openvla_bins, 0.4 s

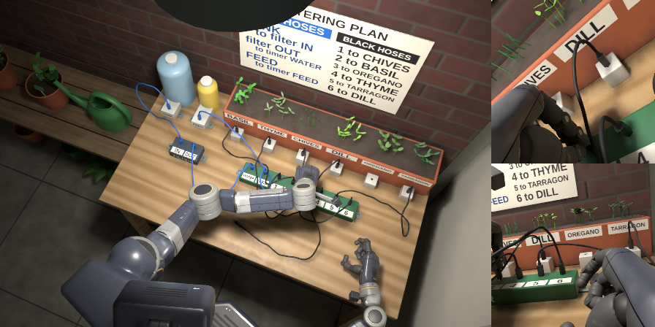R 341 278 1475, -47 -42 78, 57 -82 -10, 26, tips 16 18 106, 17 75 108, 6 44 74, -10 40 66, -21 39 59. L 216 72 1554, -2 34 94, -30 89 -33, 0, tips 14 -39 124, 23 -47 124, 6 -53 126, -10 -42 60, -21 -41 54. Base. Camera 2372, -2 -42 -91

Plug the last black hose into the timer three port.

128 128 128 128 128 128 70 128 128 128 128 128 128 128 128 128 128 128 128 128 128 128 129 130 131 128 128 128 0 128 128 128 128 128 128 128 128 128 128 128 128 128 128 128 128 128 128
